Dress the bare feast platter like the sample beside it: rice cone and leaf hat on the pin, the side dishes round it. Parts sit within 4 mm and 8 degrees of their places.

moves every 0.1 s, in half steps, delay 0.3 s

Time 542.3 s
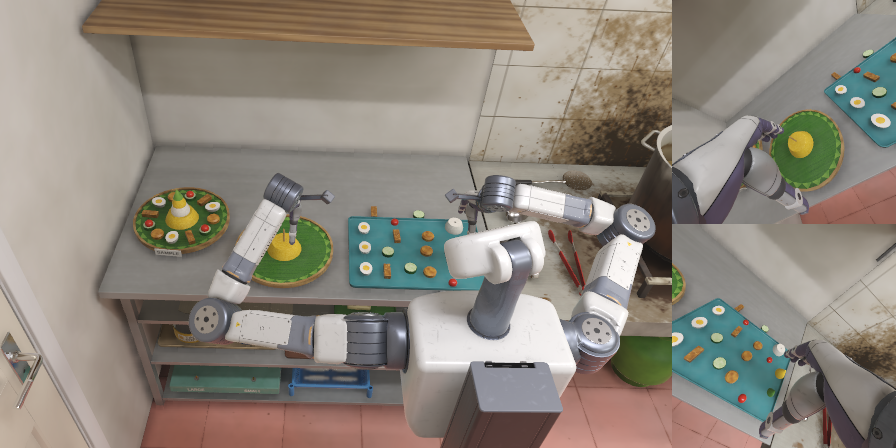C543 R595755525500600500499500600096t515488623i521606624m504606625r487607622l472604602e677724492 L480756522500600500501500400096t515512623i521394624m504394625r487393622l472396602e443756442

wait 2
Ri501500500r500489501l500498501
Ri502500500m501500500r500458494l502476507
Rm502500500r502436467l506446496
Rm502500500r503448447l507438468
Ri501500500r502476454l504461454
Rr501496475l502487462
Rr500500493l500501483
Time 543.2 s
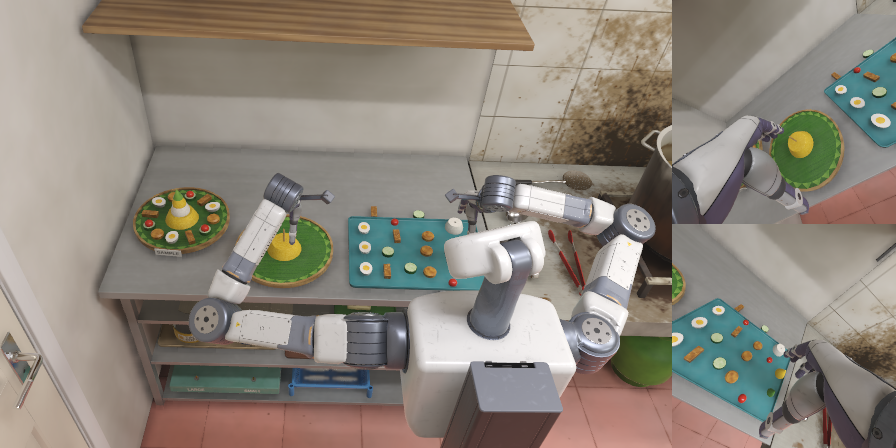C543 R595755525500600500499500600096t515488623i523605624m505606625r488565615l474579609e677724492 L480756522500600500501500400096t515512623i521394624m504394625r487393622l472396602e443756442

hold
Rr500500498 B500501503
Rl501500499 B500504511
B500509523
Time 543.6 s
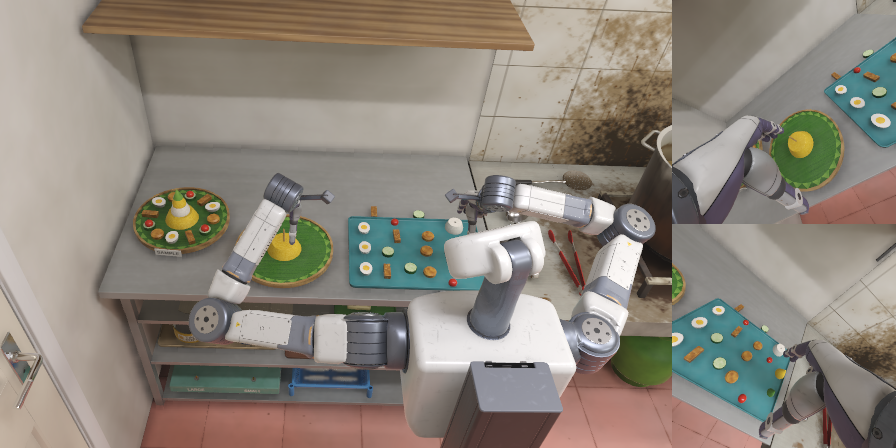C543 R595755525500600500499500600096t515488623i524605624m506606625r490540568l478539562e677724492 L480756522500600500501500400096t515512623i521394624m504394625r487393622l472396602e443756442

B500513535
B501517546
B502521555
B503524563
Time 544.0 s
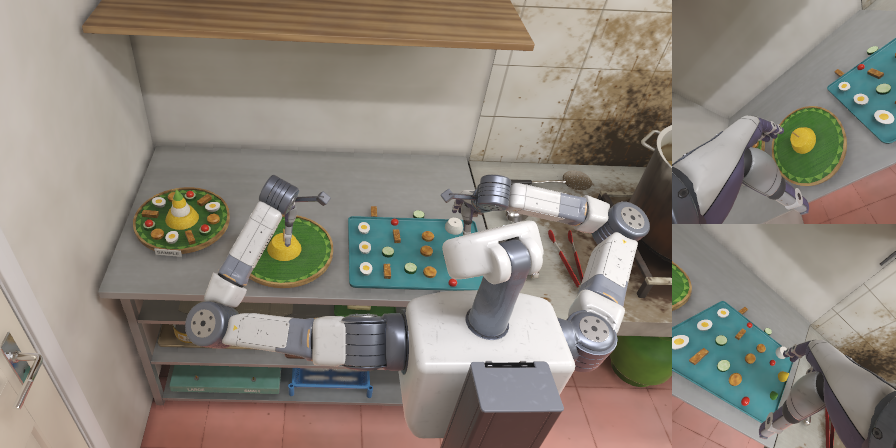C543 R590755526500600500495500600096t515488623i524605624m506606625r490540566l479539560e672724495 L475756519500600500505500400096t515512623i521394624m504394625r487393622l472396602e440756437

B504525570
B505526574
B507527577
B509526579
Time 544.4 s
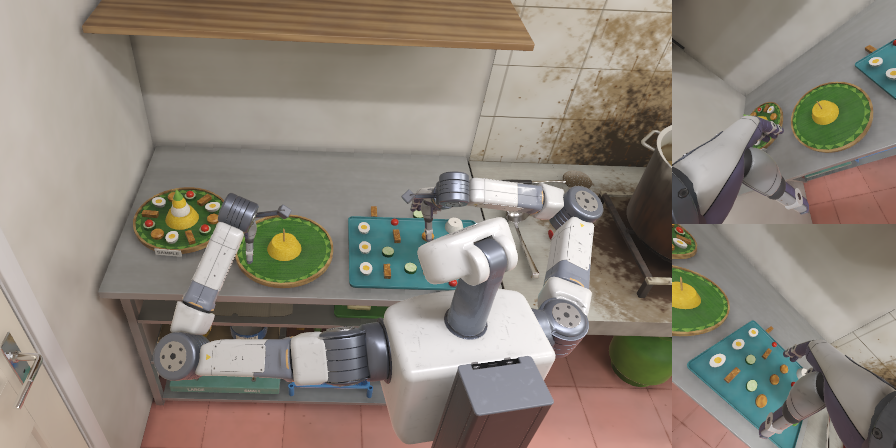C543 R561755526500600500479500598096t515488623i524605624m506606625r490540566l479539560e647724509 L448756501500600500521500402096t515512623i521394624m504394625r487393622l472396602e427756415

B510524579
B511522576
B511520572
B510518567
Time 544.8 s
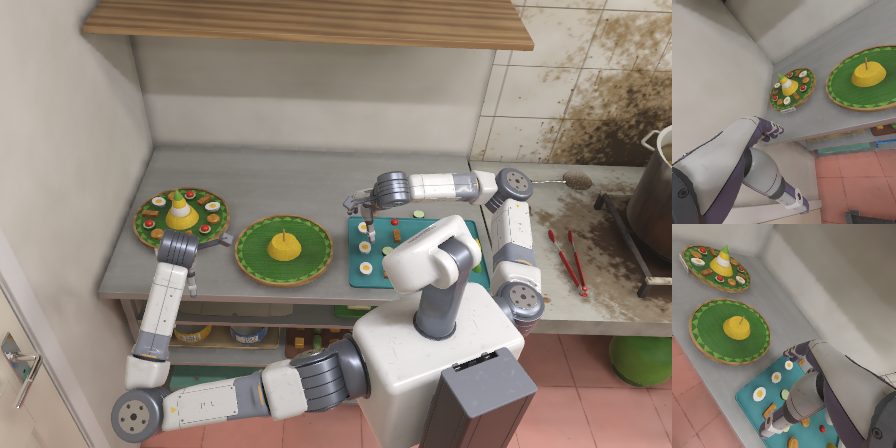C543 R520754521500600500458500591096t515488623i524605624m506606625r490540566l479539560e608724524 L416756471500600500542500409096t515512623i521394624m504394625r487393622l472396602e415756383

B510515559
B509511551
B507508542
B505506531
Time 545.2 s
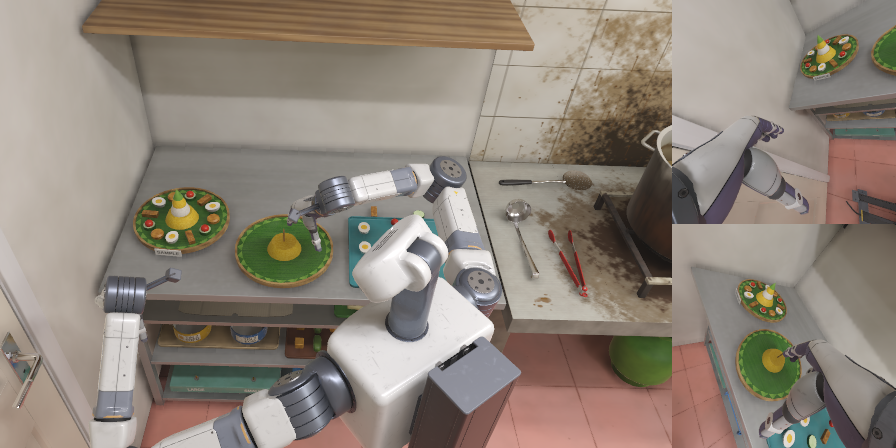C543 R484755511500600500439500579096t515488623i524605624m506606625r490540566l479539560e570724533 L394756439500600500561500421096t515512623i521394624m504394625r487393622l472396602e413756352

B504504519
hold
hold
hold
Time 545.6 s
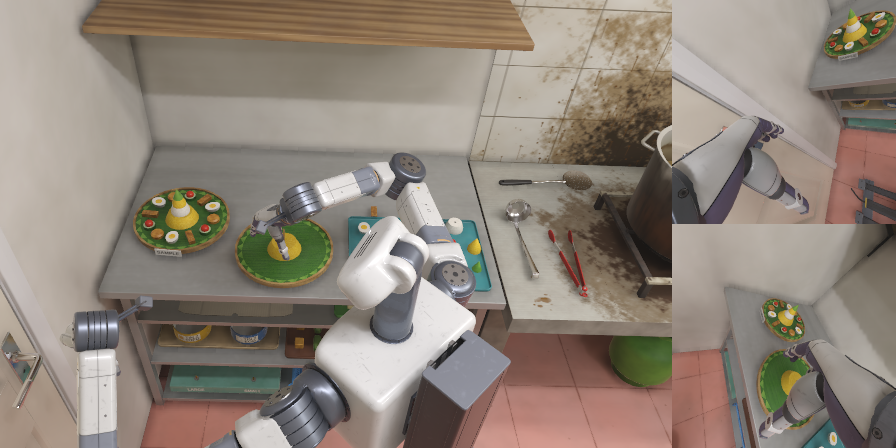C543 R465755502500600500429500571096t515488623i524605624m506606625r490540566l479539560e547724535 L385756419500600500571500430096t515512623i521394624m504394625r487393622l472396602e415756336

hold
hold
hold
hold
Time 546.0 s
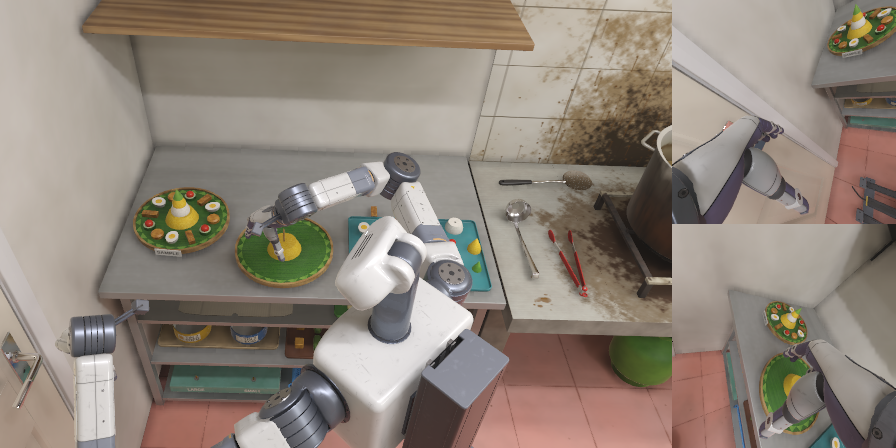C543 R464755501500600500428500570096t515488623i524605624m506606625r490540566l479539560e545724535 L385756417500600500572500430096t515512623i521394624m504394625r487393622l472396602e415756334

hold
hold
hold
hold
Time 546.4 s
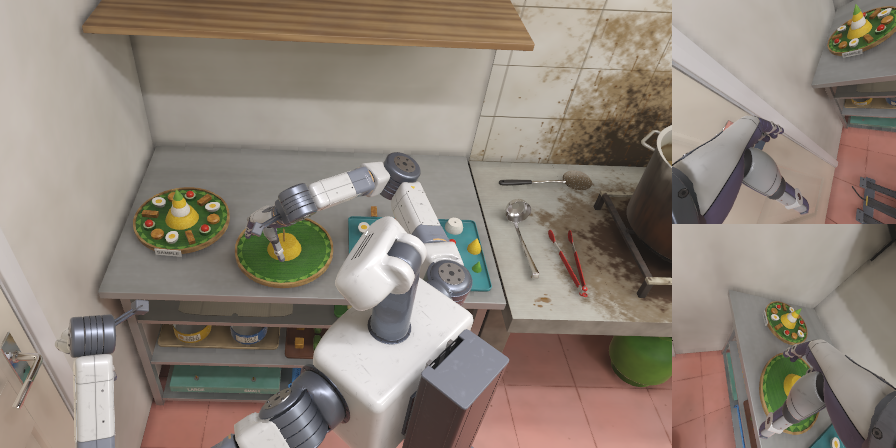C543 R464755501500600500428500570096t515488623i524605624m506606625r490540566l479539560e545724535 L384756417500600500572500430096t515512623i521394624m504394625r487393622l472396602e415756334

R500502500
R502504499496500498500
R505510496490500497500
R508514494486502498500e512504503
R510520490480502497500e516510505
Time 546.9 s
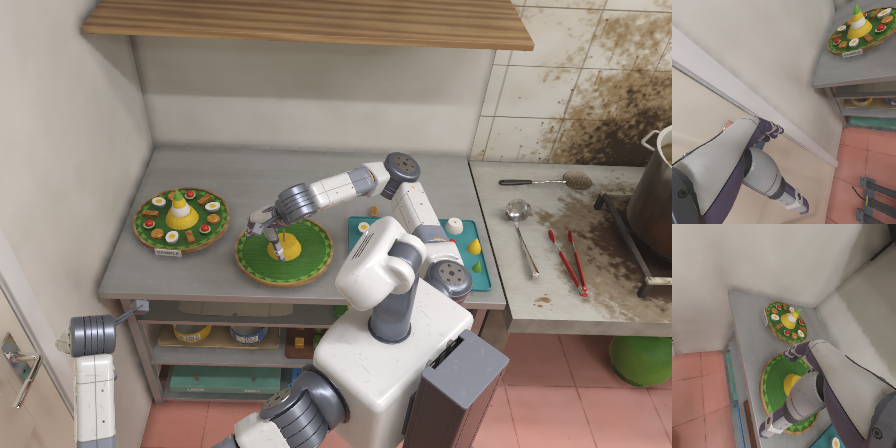C543 R464755501500600500428500570096t515488623i524605624m506606625r490540566l479539560e545724535 L385756417500600500572500430096t515512623i521394624m504394625r487393622l472396602e415756334

R513522488475504496500e519512506
R515524484469504496500e526514508
R518526481464506495500e528516507
R520526477458506494500e533518508
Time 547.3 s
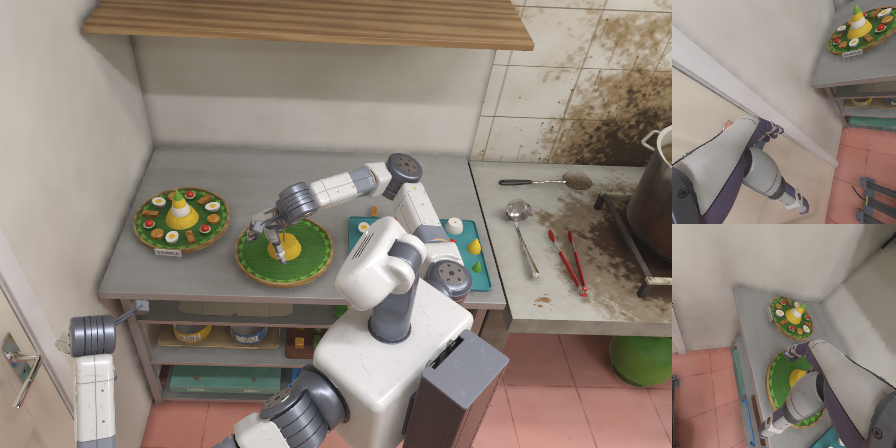C543 R465757499502600492429507570096t515488623i524605624m506606625r490540566l479539560e547725535 L385756417500600500572500430096t515512623i521394624m504394625r487393622l472396602e415756334

R524524472452508493500e535520506
R524520469448512494500e539518506
R523514468444516495500e541522504
R522506466440520493500e546522505
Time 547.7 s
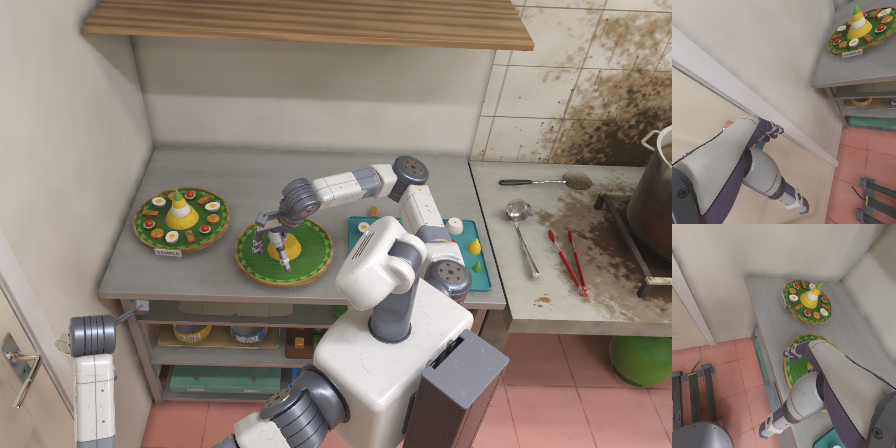C543 R469762495505595468432526568096t515488623i524605624m506606625r490540566l479539560e552728537 L385756417500600500572500430096t515512623i521394624m504394625r487393622l472396602e415756334

R520496467435522494500e547524502
R520488470430526493500e555524504
R518476477425530494500e563524500
R512466486421536494500e562524496
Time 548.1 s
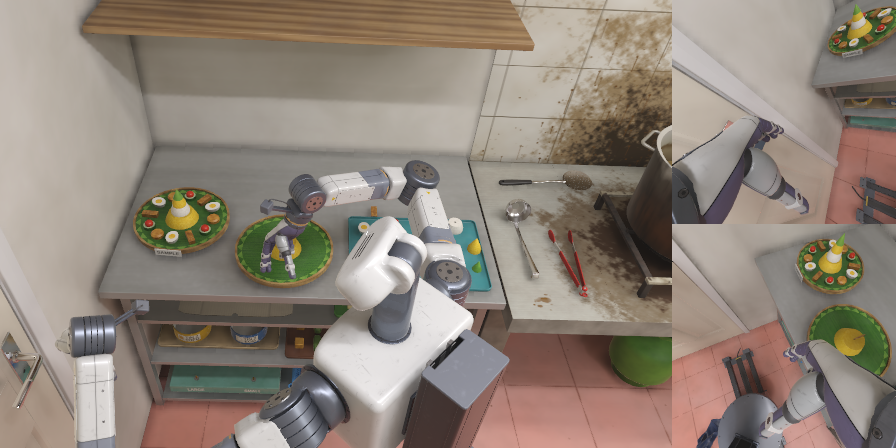C543 R473764487503576436440553560096t515488623i524605624m506606625r490540566l479539560e560732538 L385756417500600500572500430096t515512623i521394624m504394625r487393622l472396602e415756334

R506456498420540493500e564524495
R499446516417544492500e568522491
R496442535413550490500e569518488 Le500500500
R493438558412554489500e574514485
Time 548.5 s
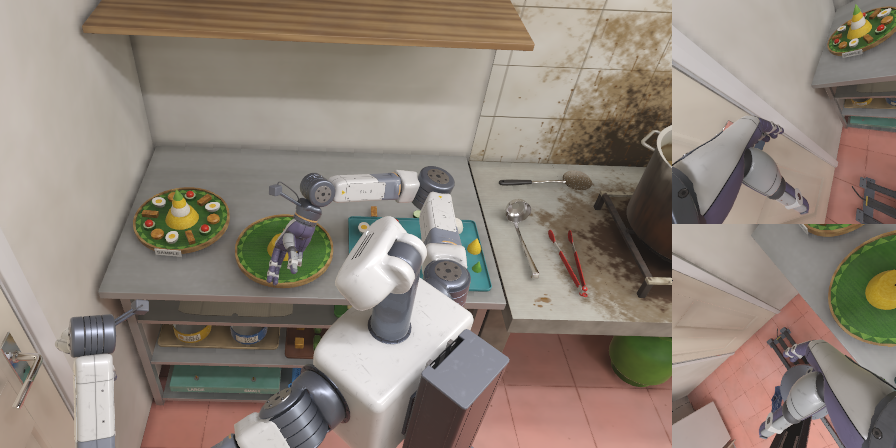C543 R476759481490537407453580537096t515488623i524605624m506606625r490540566l479539560e572737538 L385756417500600500572500430096t515512623i521394624m504394625r487393622l472396602e415756334

R494444579410558487500e571514482
R495446604409560488500e576510478
R500458627408564487500e578508474
R510472650406566485500e571504472
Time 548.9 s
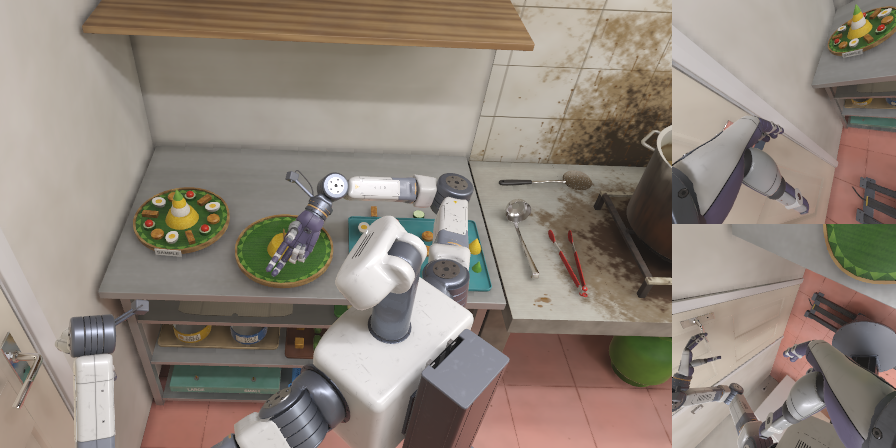C543 R474746487459484410465594499096t515488623i524605624m506606625r490540566l479539560e585741536 L385756417500600500572500430096t515512623i521394624m504394625r487393622l472396602e415756334

R524488665405568484500e573498468
R540510677404570485500e571496464
R557530682405572484500e571490462
R576548681406574485500
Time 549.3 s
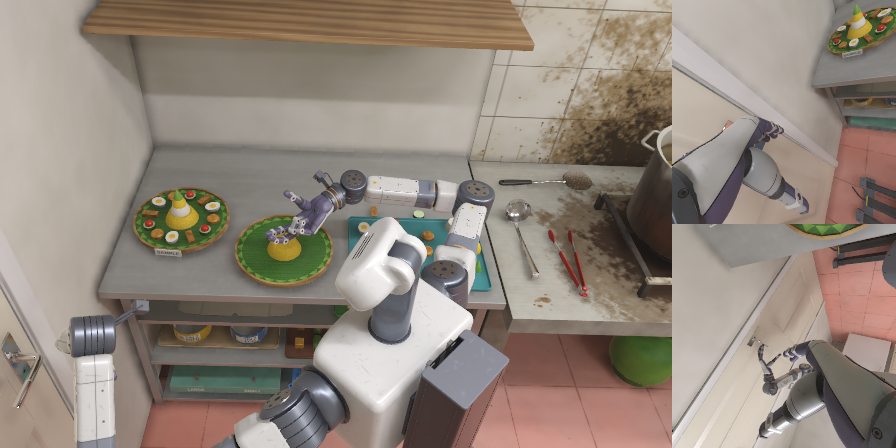C543 R472735512426447458465583457096t515488623i524605624m506606625r490540566l479539560e599742532 L385756417500600500572500430096t515512623i521394624m504394625r487393622l472396602e415756334

R599566676406574485500
R618582661406572485500
R635592644409572486500
R649598626413574488500
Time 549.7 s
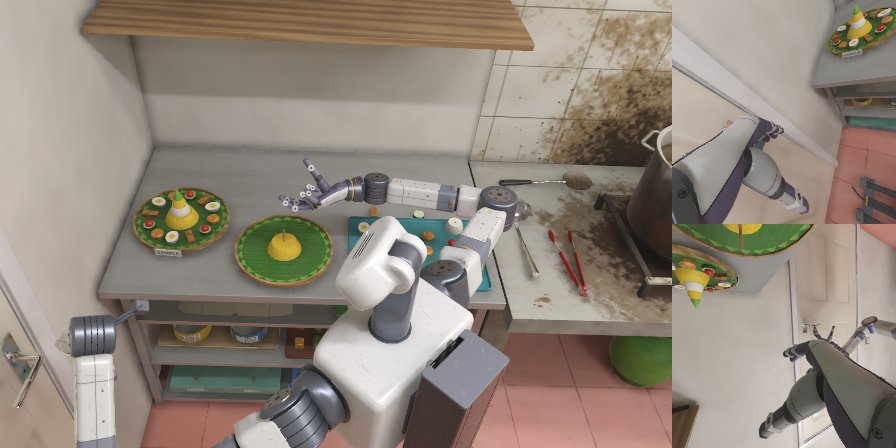C543 R482740550418453531445552435096t515488623i524605624m506606625r490540566l479539560e613740525 L385756417500600500572500430096t515512623i521394624m504394625r487393622l472396602e415756334

R662602613419574488500
R672598603426574488500
R686592601434576485500e528486471
R695588594440574480500e520496477
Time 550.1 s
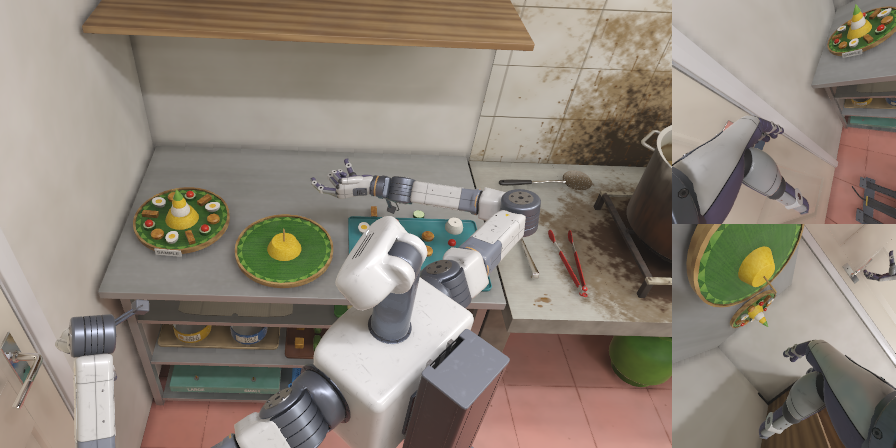C543 R508759582445498583418521446096t515488623i524605624m506606625r490540566l479539560e624735516 L385756417500600500572500430096t515512623i521394624m504394625r487393622l472396602e415756334

R696584578443568478500e513506488
R686576555443560480500e507506492
R672568529442552486500e506512498
R650560503441542492500e503514500
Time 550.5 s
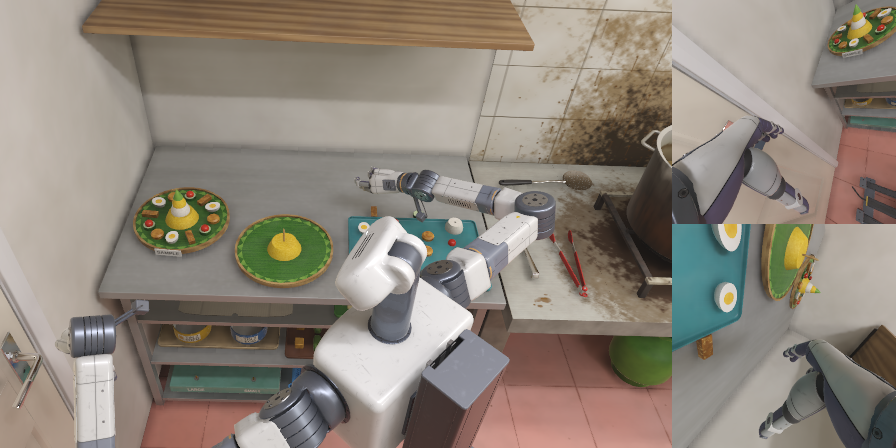C543 R546780602493542590402513486096t515488623i524605624m506606625r490540566l479539560e630731510 L385756417500600500572500430096t515512623i521394624m504394625r487393622l472396602e415756334

R625548484444532499500e504514499
R603538470446524505500e502510499
R582528463451520512500e503508500
R564520459455514516500e503508500
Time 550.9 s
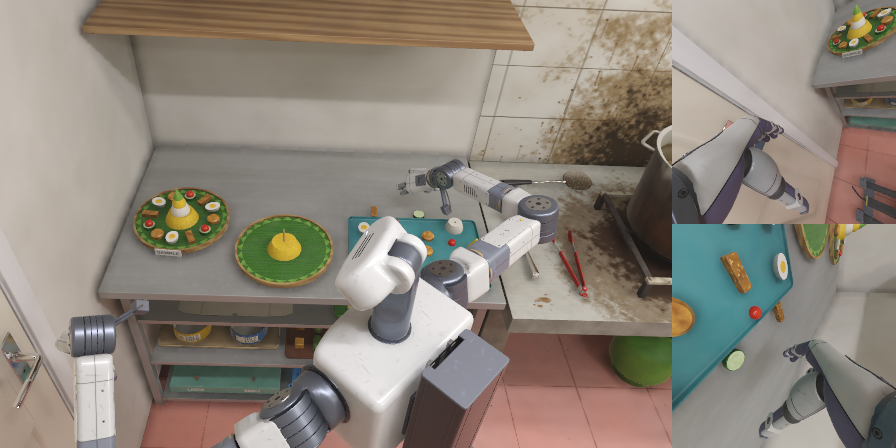C543 R581795608527572564404524514096t515488623i524605624m506606625r490540566l479539560e631733508 L385756417500600500572500430096t515512623i521394624m504394625r487393622l472396602e415756334

R549510458460510520500e503508500
R538502461466506521500e502510499 Le500502503
R528498464471504522500e498508501
R520492470476502521500e497508500
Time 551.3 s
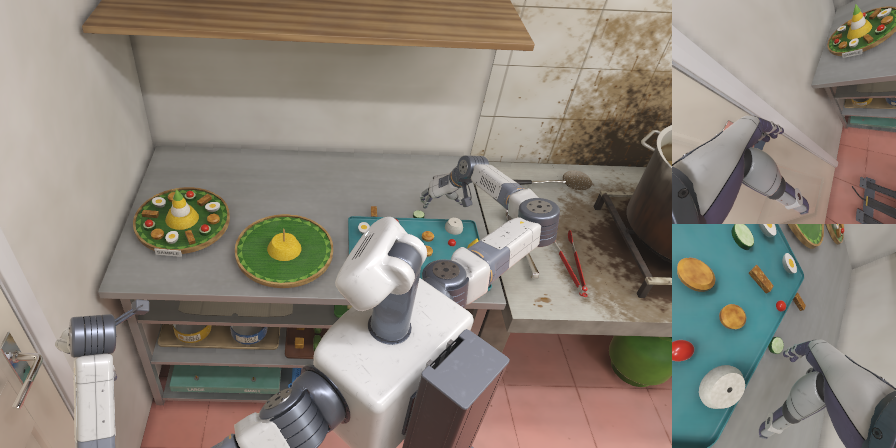C543 R599802600528591532405523519096t515488623i524605624m506606625r490540566l479539560e632735508 L385756417500600500572500430096t515512623i521394624m504394625r487393622l472396602e415756334

R517490472478500521500e498508501
R513488478483500520500
R510490483488500517500
R505490486491500514500
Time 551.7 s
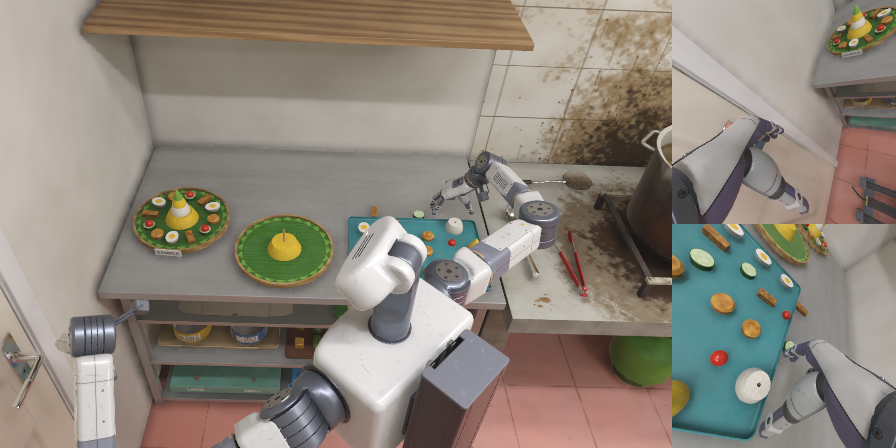C543 R604802592515598511402513518096t515488623i524605624m506606625r490540566l479539560e632736507 L385756417500600500572500430096t515512623i521394624m504394625r487393622l472396602e415756334

R504492489493498510500
hold
R502498496
hold
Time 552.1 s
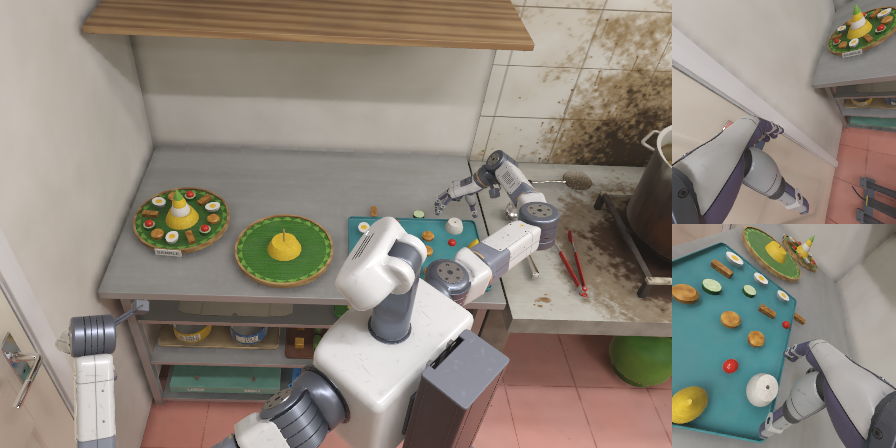C543 R606800588503600502401503517096t515488623i524605624m506606625r490540566l479539560e632737507 L385756417500600500572500430096t515512623i521394624m504394625r487393622l472396602e415757335

R500500500
hold
hold
R502508499500500503500t500506501i500491501m500493500
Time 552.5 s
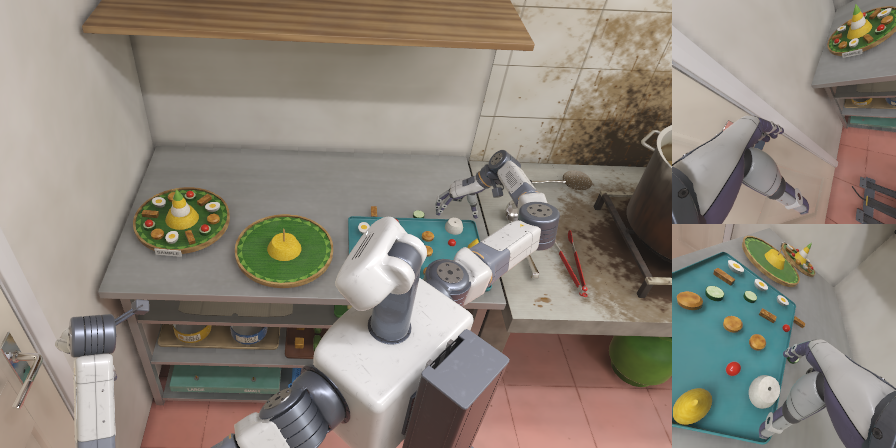C543 R606799587501600500401501516096t515488623i524605624m506606625r490540566l479539560e632737507 L385756417500600500572500430096t515512623i521394624m504394625r487393622l472396602e415757335

R503514498t500512501i500485501m500488500
R504516499t500512501i500486501m500488500
R501516502t500506500i500496500m500490500
R500514500t500505500i500498500m500495500
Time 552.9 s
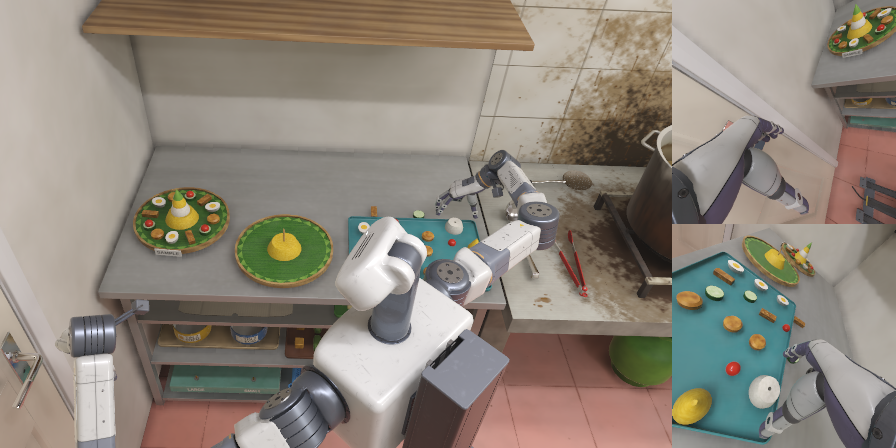C543 R606800587500600500401500516096t515489623i524603625m506605625r490540566l479539560e632737508 L385756417500600500572500430096t515512623i521394624m504394625r487393622l472396602e415757335

R500514500m500499500
R500512500t500507501i500496500m500499500r500501498l500500498
R500512500t500503500i500500499m500498500r500501500l500500499
R500510500t500506500i500498500m500496500r500501498l500500498
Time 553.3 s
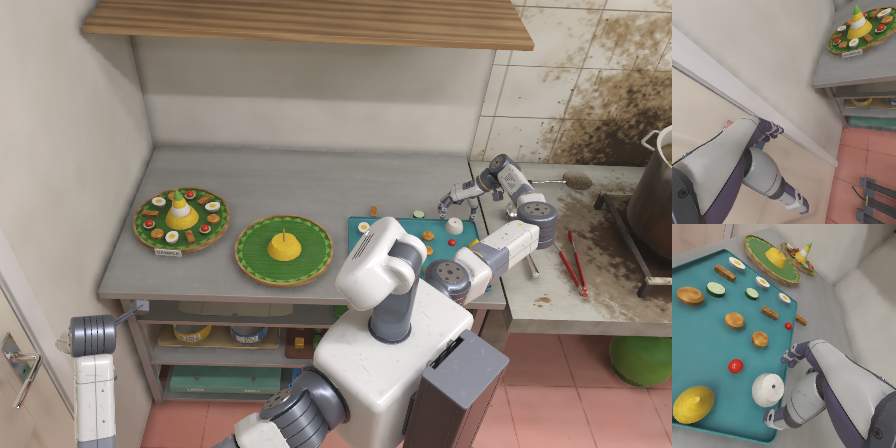C543 R607803587499600500401499516076t515500624i524591626m506591625r490540566l479539560e632738508 L385756417500600500572500430096t515512623i521394624m504394625r487393622l472396602e415757335

R500508500t500499500i500501500m500499500r500500501l500500501
Rt500498500
R500504500
hold
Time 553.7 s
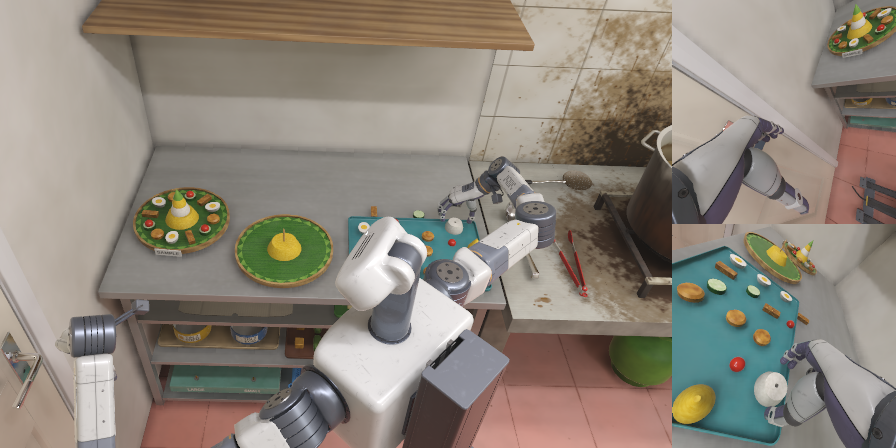C543 R607805587499600500401499516068t515506625i524589625m506589625r490541565l479539559e631738509 L385756417500600500572500430096t515512623i521394624m504394625r487393622l472396602e415757335

hold
hold
R499512498499502498500
R500524497
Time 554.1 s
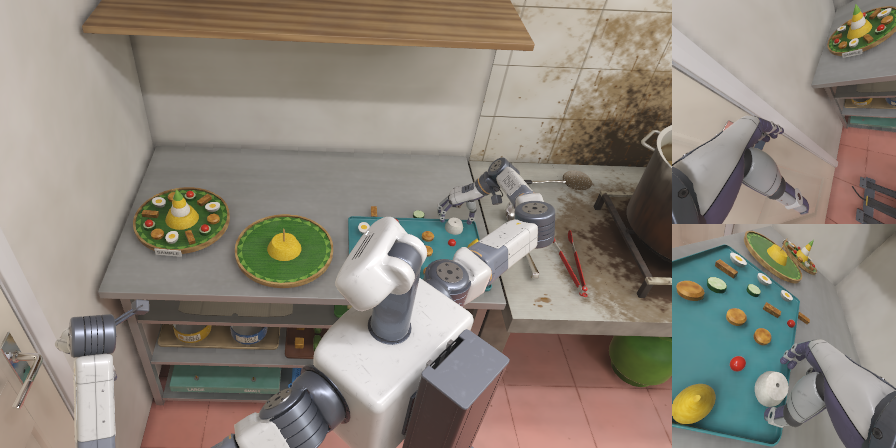C543 R607806587499600500401499516070t515505625i524589625m506589625r490540566l479539560e631738509 L385756417500600500572500430096t515512623i521394624m504394625r487393622l472396602e415757335

R502530499
R501524502
R500518500
R497512500
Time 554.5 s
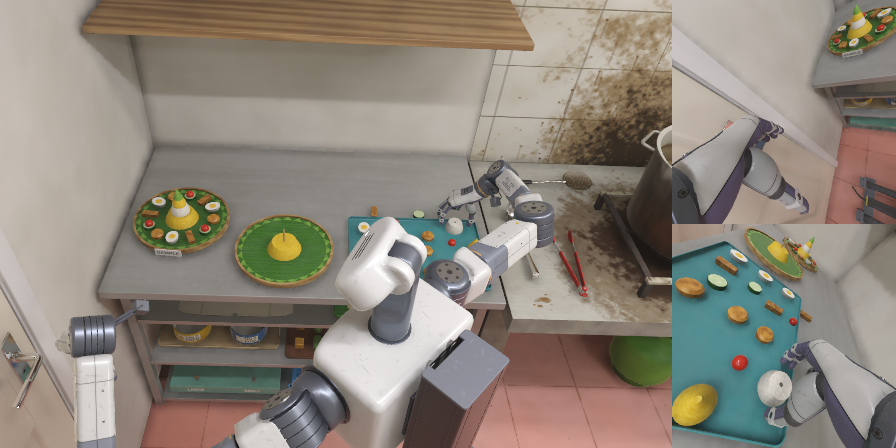C543 R607809587500600499401500517070t515504625i524589625m506590625r490540566l479539560e631738509 L385756417500600500572500430096t515512623i521394624m504394625r487393622l472396602e415757335

R500506500
hold
hold
hold
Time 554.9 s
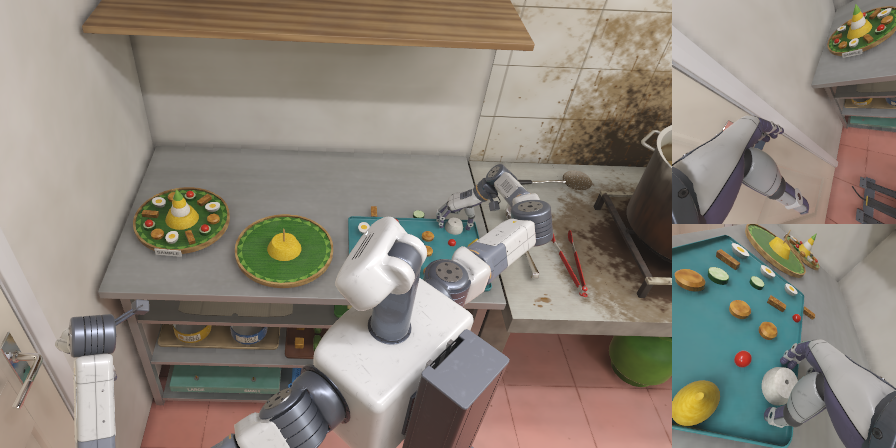C543 R606812587500600499401500517070t515504625i524589625m506590625r490540566l479539560e630738510 L385756417500600500572500430096t515512623i521394624m504394625r487393622l472396602e415757335

Rt500504500i500495500m500495500
hold
Rt500504500m500495500
Rt500504500i500495500m500495500
Rt500504500i500495500m500495500
Rt500504500i500495500m500495500
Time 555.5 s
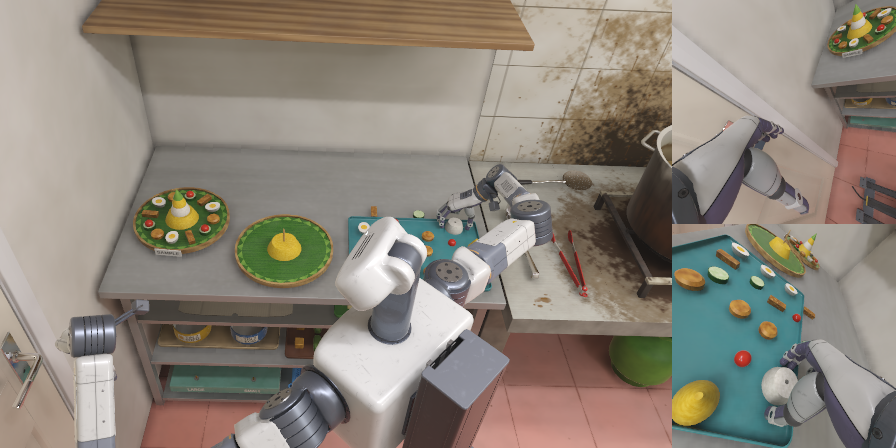C543 R607812587500600499401500517064t515507625i524586625m506586625r490540566l479539560e630738510 L385756417500600500572500430096t515512623i521394624m504394625r487393622l472396602e415757335

Rt500504500i500495500m500495500
Rt500499500i500495500m500495500
Rt500500499i500499500m500499500
Rt500506500i500499500m500499500r500500499l500500499
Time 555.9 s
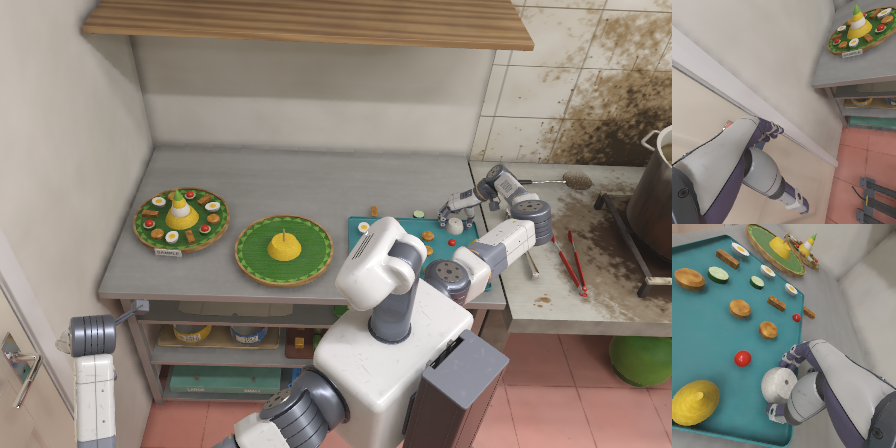C543 R607812587500600499401500517055t515511625i524580625m506581625r490540566l479539560e630738510 L385756417500600500572500430096t515512623i521394624m504394625r487393622l472396602e415757335

R497492500t500508500r500500497l501500497
R496476498502500499500t500508500i500497500m500497499
R479454496i500495500m500496499r500500497
R452438489m500495499r500500497l500500498
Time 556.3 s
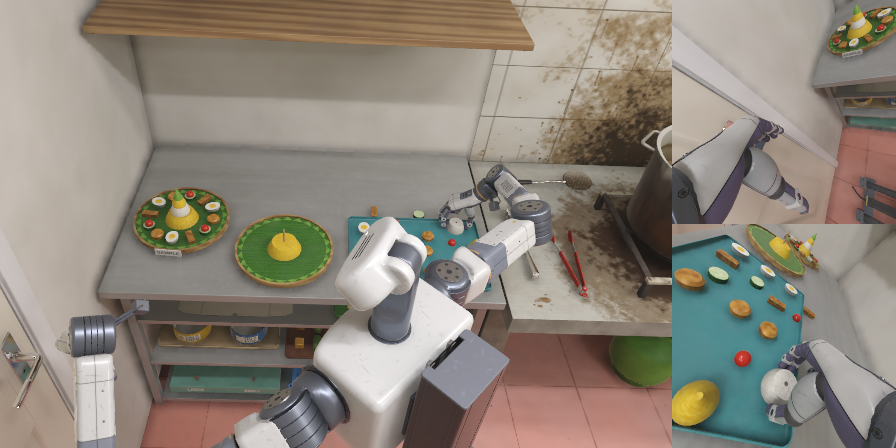C543 R607812587500600499401500517053t515510624i524578626m506579626r490540566l478539560e630738510 L385756417500600500572500430096t515512623i521394624m504394625r487393622l472396602e415757335

R422432483t500506499l500500498e518504477
R402436479r500501497l500500498
R393448478t500505499i500497499m500496499l500501498
R391458474t500504500i500497499m500496500
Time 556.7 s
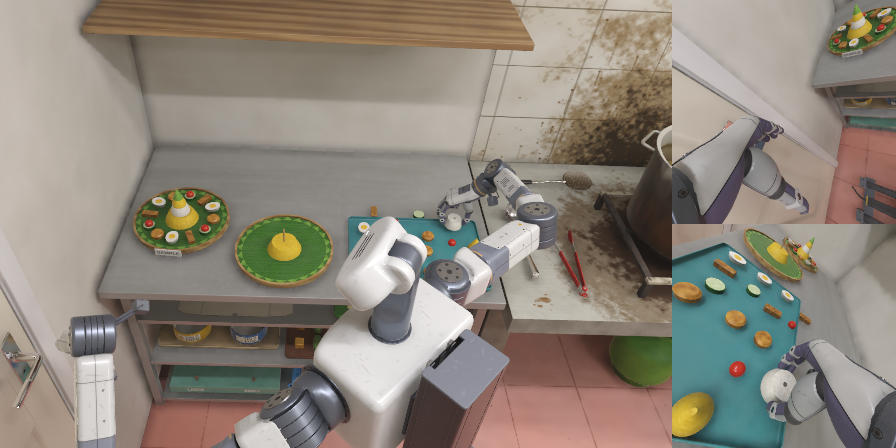C543 R603805586501600500401501517050t515513625i524577626m506578625r490540562l479539556e632737507 L385756417500600500572500430096t515512623i521394624m504394625r487393622l472396602e415757335

R400468477t500503501i500495500r500499506l500499505
R438480484t500502501m500497501
Rt500503501i500496501m500496501
R500500500t500504500i500495500m500496500
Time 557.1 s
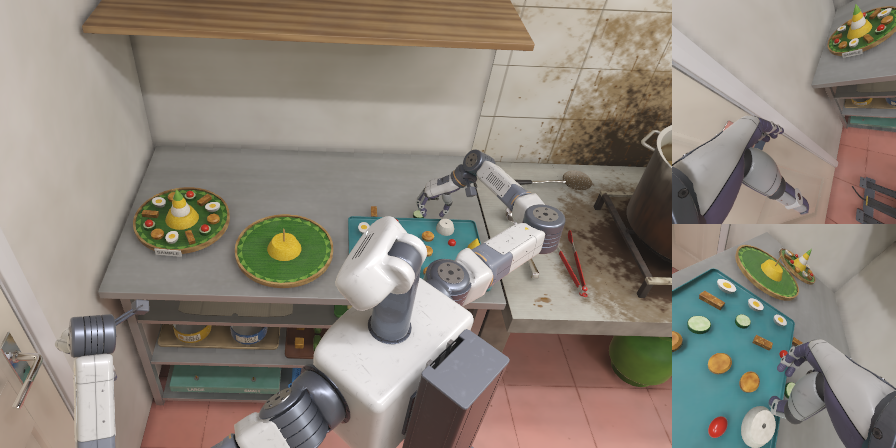C543 R583794581501600500401501517037t515520624i524572625m506572624r490541560l479540554e634737505 L385756417500600500572500430096t515512623i521394624m504394625r487393622l472396602e415756334

Rt499505500i500494500m500495500
R500500500500500500500t499505500i500494500m501495500
Rt500505500i500494500m501495500
Rt500505500i500494500m500495500
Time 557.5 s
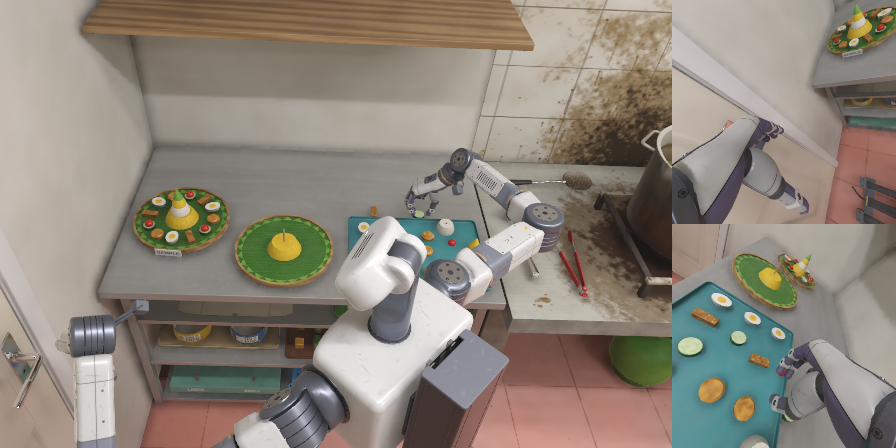C543 R575791579501600500401501517029t516524625i524567626m506568625r490540566l478539559e634737505 L385756417500600500572500430096t515512623i521394624m504394625r487393622l472396602e415756334

Rt500505500i500494500m500495500
Rt500505500i500494500m500495500
Rt500505500i500494500m500495500
Rt500505500i500494500m500495500
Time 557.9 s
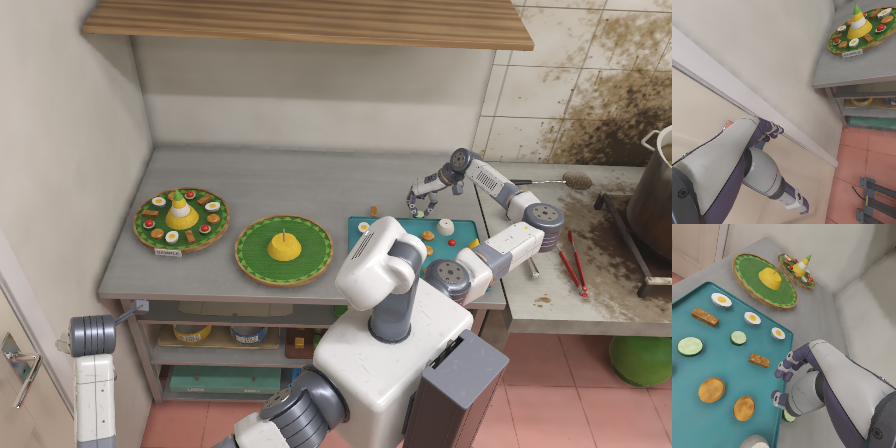C543 R575791579501600500401501517016t515530625i524560626m507562625r490540566l478539559e634737505 L384756417500600500572500430096t515512623i521394624m504394625r487393622l472396602e415756334

Rt500505500m500495500
R506502501500502500500t500491500i500514499m500511500
R519506506500506500500t500477500i500525500m500520500
R540512510498510501500t500468500i501533500m500534500
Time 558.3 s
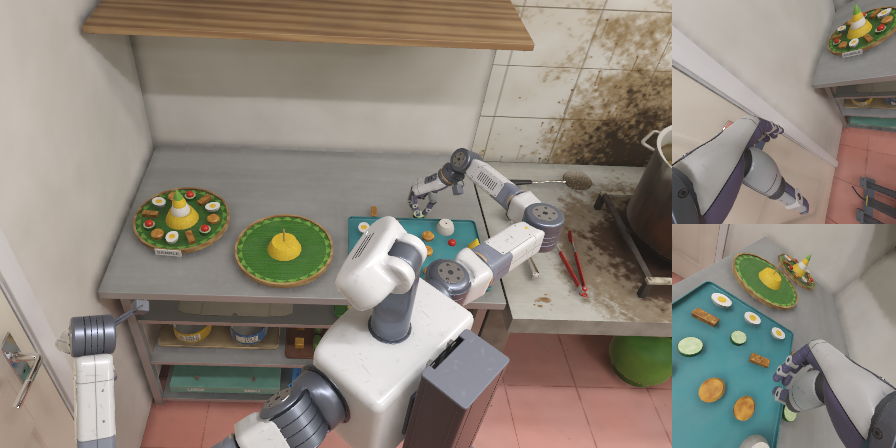C543 R575791579501600500401501517004t515535625i524553626m506556626r490540566l478539559e634737505 L385756417500600500572500430096t515512623i521394624m504394625r487393622l472396602e415756334

R568522517498512501500i499524500
R586532521500514500500t500486499i499516499
R591542522500514500500
R579544518500514500500
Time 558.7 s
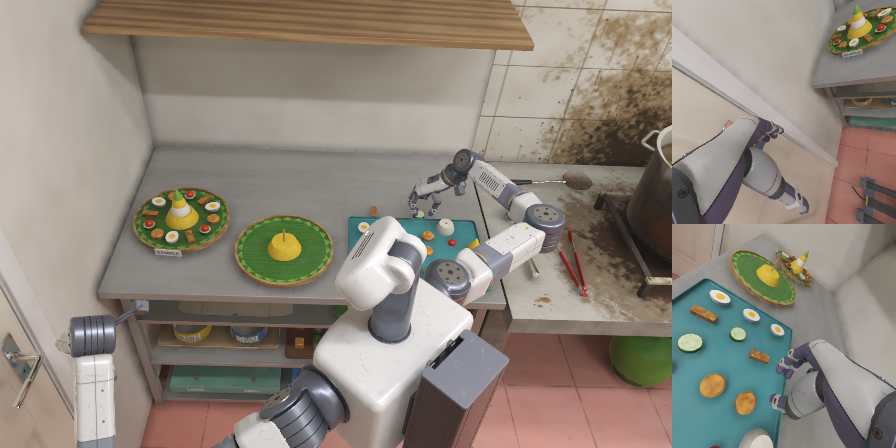C543 R578792580501600500402501520041t515518625i524574626m507574626r490540566l478539559e634737505 L384756417500600500572500430096t515512623i521394624m504394625r487393622l472396602e415756334

R555536514500512500500
R532524509502508499500
R514512505
R504504499500502500500
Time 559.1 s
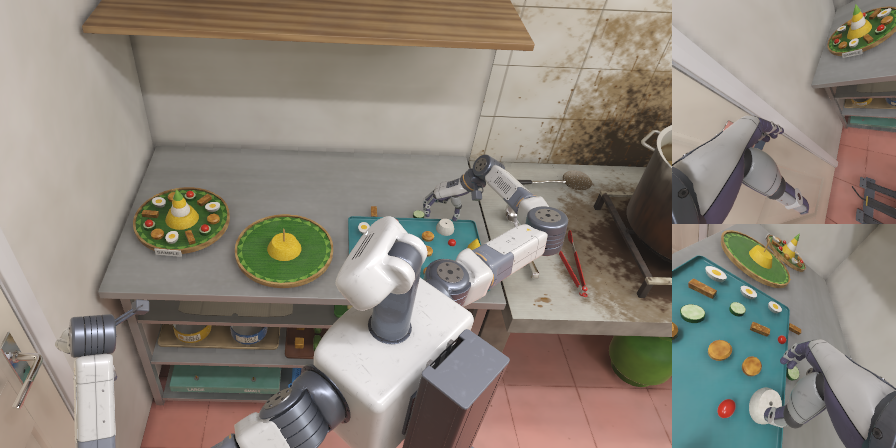C543 R595800584500600499404500529070t515504624i523590625m507589626r490540566l478539559e636737503 L385756417500600500572500430096t515512623i521394624m504394625r487393622l472396602e415756334

R500500500
hold
hold
R500508500
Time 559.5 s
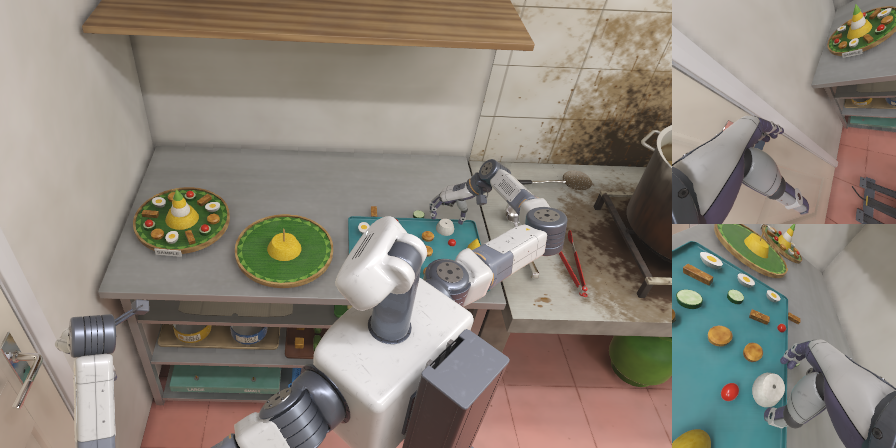C543 R599803585500600500405500533070t515504624i523590625m507589626r490540566l478539559e636737503 L385756417500600500572500430096t515512623i521394624m504394625r487393622l472396602e415756334

R500514500
R502516499
R502512499
R500506500
hold
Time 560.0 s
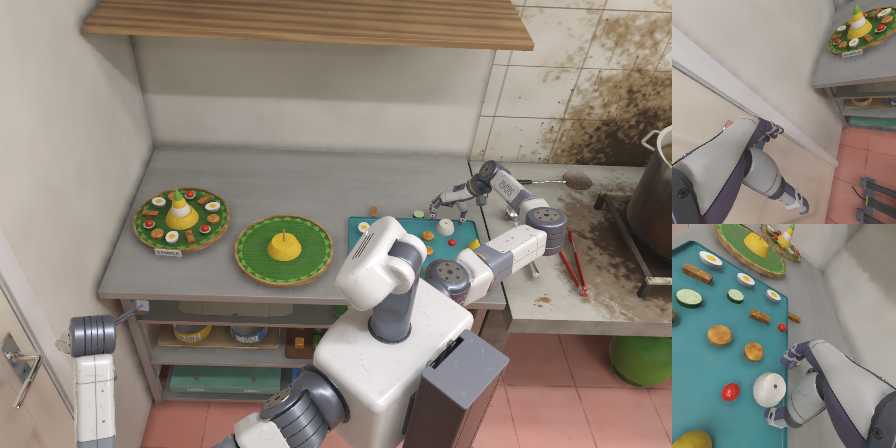C543 R599804585500600500406500533070t515504624i523590625m507589626r490540566l478539559e636737503 L385756417500600500572500430096t515512623i521394624m504394625r487393622l472396602e415756334

hold
hold
R499514498502500499500
R499526498
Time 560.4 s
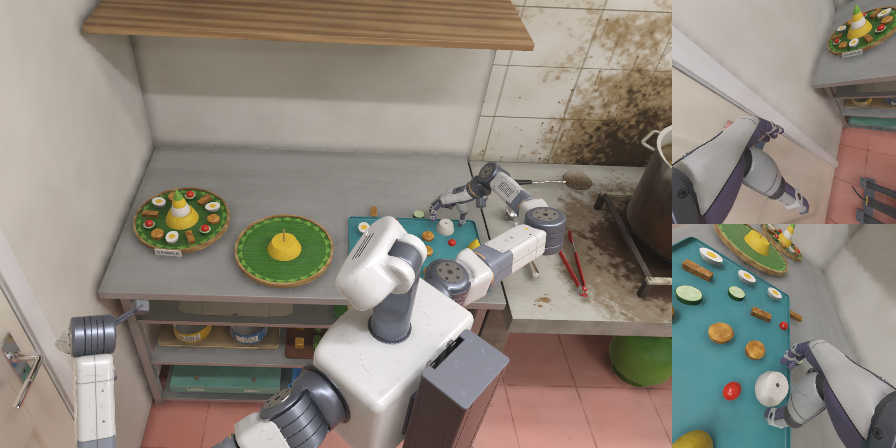C543 R599806585500600500406500533070t515504624i523590625m507589626r490540566l478539559e635738503 L385756417500600500572500430096t515512623i521394624m504394625r487393622l472396602e415756334

R499530498
R500524500
R500518500
R500514500
hold
